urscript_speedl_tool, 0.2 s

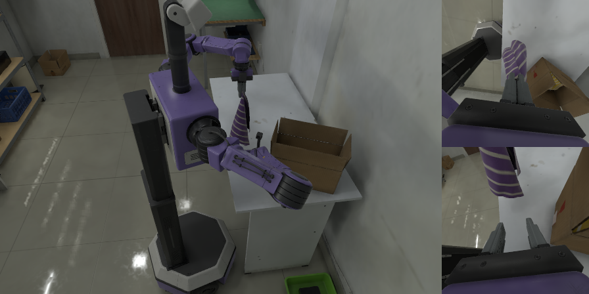R 126 941 971, -12 64 76, 99 6 11, 46. L 92 755 1184, 2 98 -21, 100 0 9, 6. Base. Camera 1102, -1 68 73, 100 1 0

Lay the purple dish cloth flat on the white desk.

speedl(in_tool([0.132, -0.007, 0.098, -0.38, 0.23, 0.17]), a=5) # right
rq_move(132) # right
speedl(in_tool([0.000, 0.000, 0.000, 0.00, 0.00, 0.00]), a=5) # left
rq_move(255) # left
set_base([0.000, 0.000, 0.00])
